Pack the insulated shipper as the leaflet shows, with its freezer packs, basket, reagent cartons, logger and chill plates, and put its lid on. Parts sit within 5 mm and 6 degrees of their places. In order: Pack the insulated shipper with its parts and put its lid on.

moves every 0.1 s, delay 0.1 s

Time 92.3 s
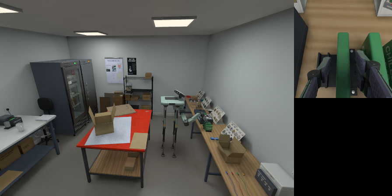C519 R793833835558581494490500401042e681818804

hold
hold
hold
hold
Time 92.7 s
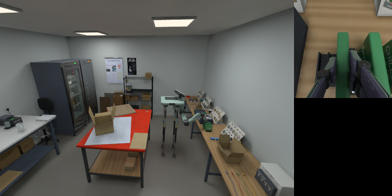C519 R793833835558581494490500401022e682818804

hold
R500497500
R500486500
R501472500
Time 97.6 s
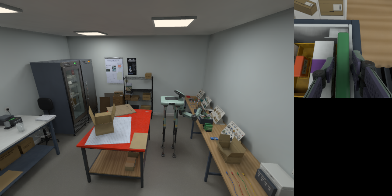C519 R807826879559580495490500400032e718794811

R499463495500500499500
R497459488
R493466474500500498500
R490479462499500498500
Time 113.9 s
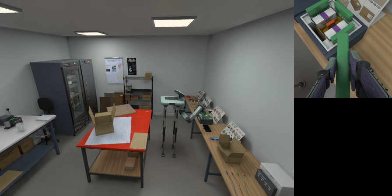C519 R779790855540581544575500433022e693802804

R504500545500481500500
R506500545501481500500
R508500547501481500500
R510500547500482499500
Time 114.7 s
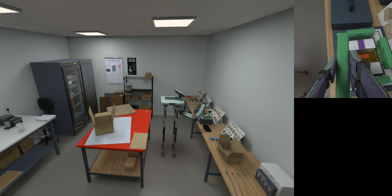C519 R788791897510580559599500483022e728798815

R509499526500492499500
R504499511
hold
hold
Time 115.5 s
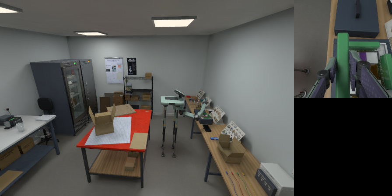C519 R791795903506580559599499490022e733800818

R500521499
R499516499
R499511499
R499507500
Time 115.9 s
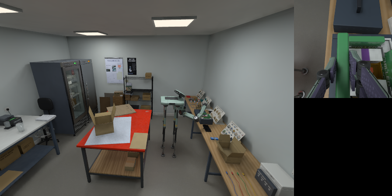C519 R791803903506580559599500490022e731805817

R499506500
R499507500
R499509500
R500515500
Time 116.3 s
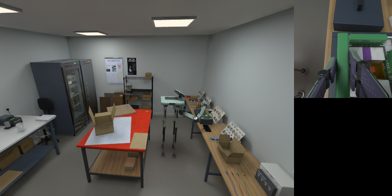C519 R790807903507580559600499490022e731808816

R500522499
R500528499500500501500
R500531499
R500529500
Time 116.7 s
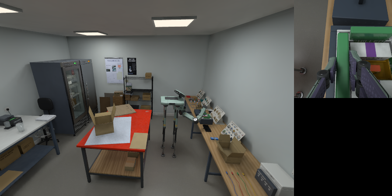C519 R791818903506580560600500490022e728816815

R499524500
R499516499
R499509499
R499504500
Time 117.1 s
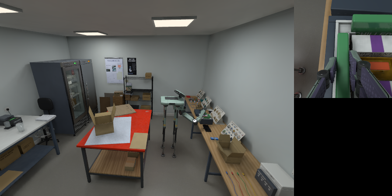C519 R791826903506580560600500490022e726821815

hold
hold
R499502500500500500510
hold
R500501500
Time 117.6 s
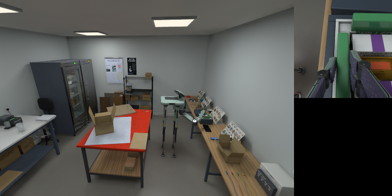C519 R790827903506580560600499490028e726821815

hold
R500492500
R500479500
R500466496500500501540
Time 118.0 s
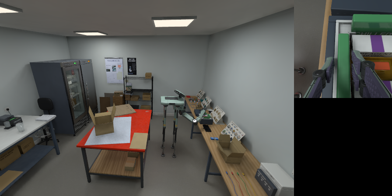C519 R791823903506580560599500490032e727819815

R500458488500500500540
R499463475500500500540
R499477460500500500536
R499492450500503500500
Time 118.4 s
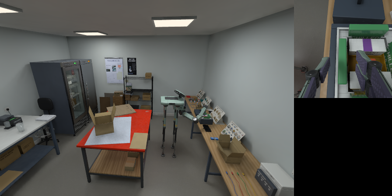C519 R790808892506580560599500490056e725811813

R499502448501507500500
R499508447501511500500
R500511447501514500500
R500512448500516500500
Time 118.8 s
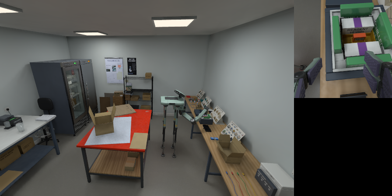C519 R790811869516579559597500474076e712815808

R500512448500516500500
R500513447500517500500
R499512448501518500500
R499512449500518500500
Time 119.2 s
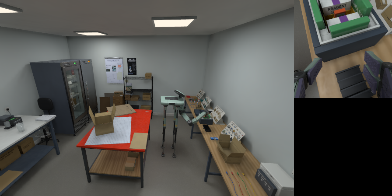C519 R790816846531578554587500451076e698820805

R500512450500518499500
R500512450500519499500
R500511452500519500500
R499511451500519500500
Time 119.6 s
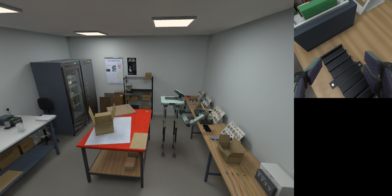C519 R790821824545578544570500428076e688824805

R499511452499518500500
R499511452499518500500
R500511452499518500500
R500511451499518501500
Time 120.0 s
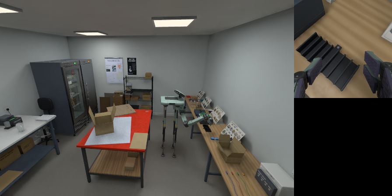C519 R790826803555578531548500412076e681825805

R499511449499519501500
R499512449499519501500
R499512448499519501500
R499511448499518501500
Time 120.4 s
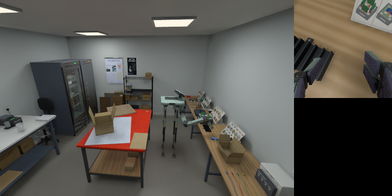C519 R790831781560579514522501403076e679824805

R499512447499518501500
R499512447499518501500
R499512446499517501500
R500511451499514501500
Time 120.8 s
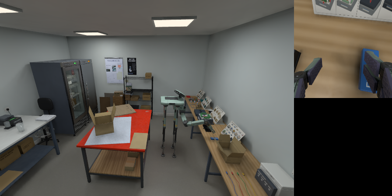C519 R789837758560580499497501400076e682821804

R500510458499511500500
R500506471499508500500
R501502488
hold
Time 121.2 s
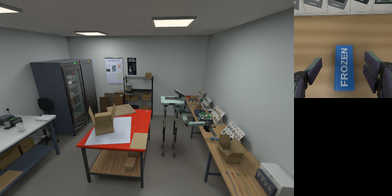C519 R789840745559580492485501401076e686819804

R501500501
hold
hold
hold
Re496491498
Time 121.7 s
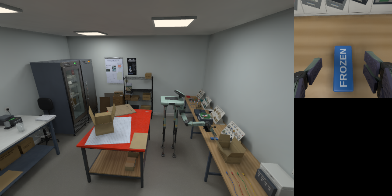C519 R789840745559580491485500401076e686819804

Re490479497
Re490475497
Re491471498
Re493471499
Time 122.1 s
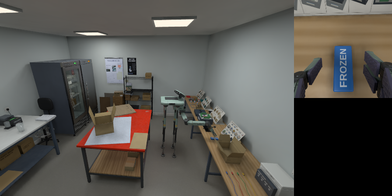C519 R789840745559581491485500401076e682809803

Re494470500
Re497470501
Re498472502
Re499482502
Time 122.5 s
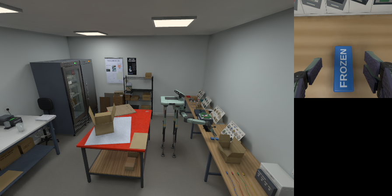C519 R789840745559580491485500401076e680796804

hold
hold
hold
R501515500
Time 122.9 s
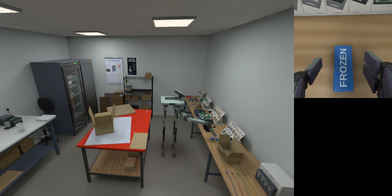C519 R789840745559580491485500401076e680794804

R502530499500499500500
R503536499
R502532499
R500526500
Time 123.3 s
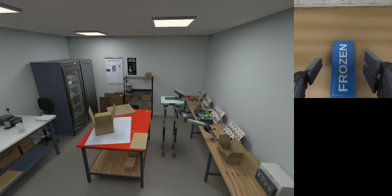C519 R790853745559580492486500401076e681801803

R500518500
R500509500
hold
hold
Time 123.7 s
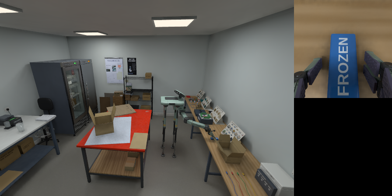C519 R790858745559580492486500401076e681804803

hold
R500500500500500500462
hold
hold
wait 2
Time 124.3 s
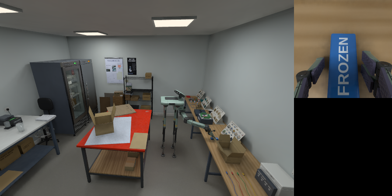C519 R790858745559580492486500401059e681804803

hold
hold
hold
hold
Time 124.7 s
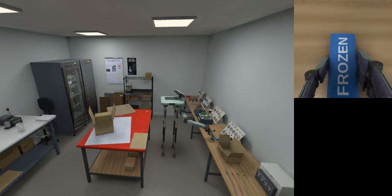C519 R790858745559580492486500401050e681804803

hold
R500493501500499500500
R500480503500497500500
R501467511500494500500
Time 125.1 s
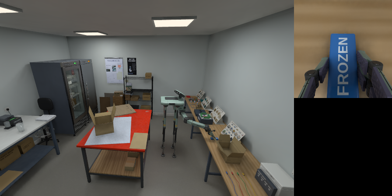C519 R790856745559580492487500401049e680802803

R503460523500491500500
R505462535500489500500
R507469543500488500500
R508476548501487500500
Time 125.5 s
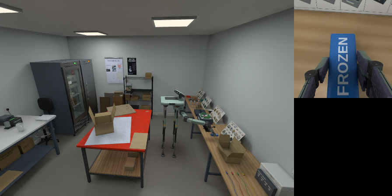C519 R791840757559580500501499400049e677795804

R508480550501486500500
R508484552501485500500
R508484554500485500500
R508485554500484500500
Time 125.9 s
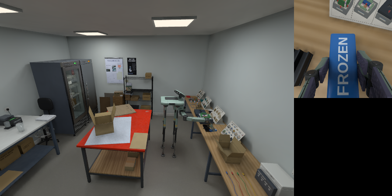C519 R795832779558580512521500402049e675792805

R508486552501484500500
R508487553501484500500
R508487552501484500500
R508485554501483500500e514494500
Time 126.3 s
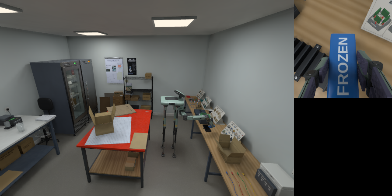C519 R798826801554580525543499410049e678790805

R507486552500484500500e514491501
R507486553500484500500
R507486553501483500500
R508486552501483500500
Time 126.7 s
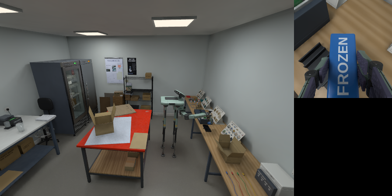C519 R801820825546581538564500423049e685787805

R508486551501484500500
R507486553500484500500
R507485552500484500500
R507486552500485500500
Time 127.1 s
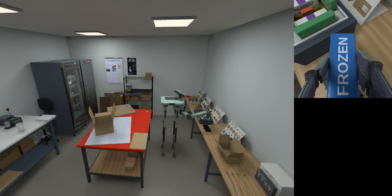C519 R804814847535581548581500441049e697785806

R507486553501485500500
R507486552501485500500e533491510
R508486552500486500500
R507488552500487500500
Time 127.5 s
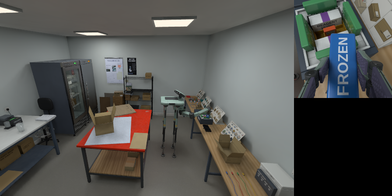C519 R807808870523581555592500461049e711781811

R506491552501487500500
R507498552501487499500
R507509548500488499500
R505518538500490500500
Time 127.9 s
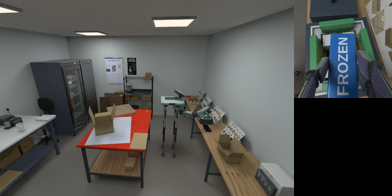C519 R810806892512581558598500480049e727781818

R503524521501493500500
R501520507501496500500
hold
R500501499
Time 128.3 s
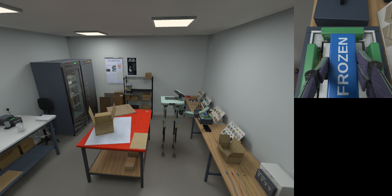C519 R811815901506580559599501489049e731786819

hold
hold
R500509500500500499500
R500517500
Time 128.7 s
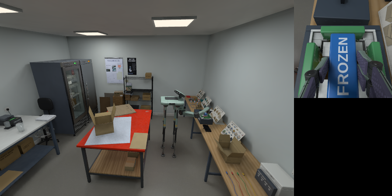C519 R811816901506580559599500489049e731786819

R500521500
R500522499e499507498
R500519500
R499514500
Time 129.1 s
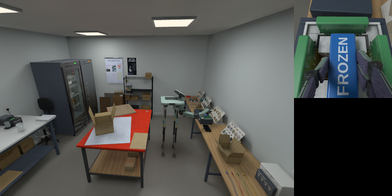C519 R811825901507580559599500489049e730790818

R500509500
R500506500
hold
hold
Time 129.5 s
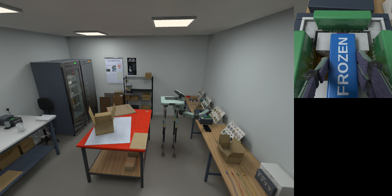C519 R811828901507580559599500489049e730791817

hold
R500501500499500500511
hold
hold
hold
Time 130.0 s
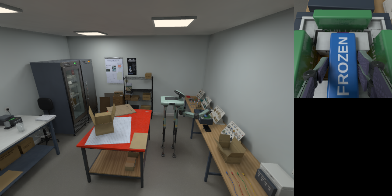C519 R811828901507581559599500489060e730791817

R500493500
R500479500
R500465503501500500496
R501455508
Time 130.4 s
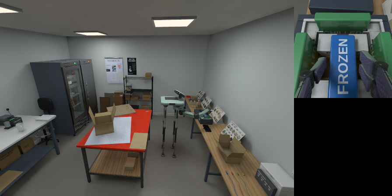C519 R811822901507580559599500489060e731787818

R503456519501500500500
R504463533501501500500
R505477544501501500500
R505489550502501500500e520486521
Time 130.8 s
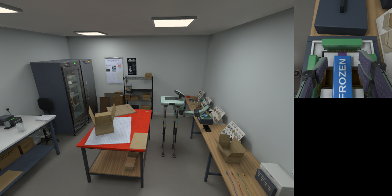C519 R812805911507580560599500488056e737779826

R506499553502501500500
R506506552502501499500
R506509551502501499500
R506510552502501499500
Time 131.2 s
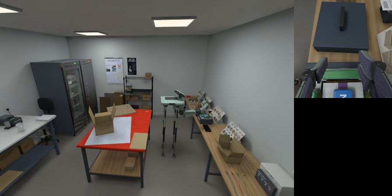C519 R814805934508578562599500487056e747776836

R506511553502502500500
R506511553502502500500
R506511553502501499500
R506510552502501499500
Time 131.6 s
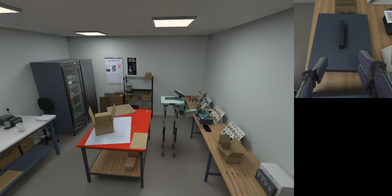C519 R817809957509577563599501485056e757776850

R506510552
R506510550501502499500
R506509546e513498535
R505507535501501499500e509499527
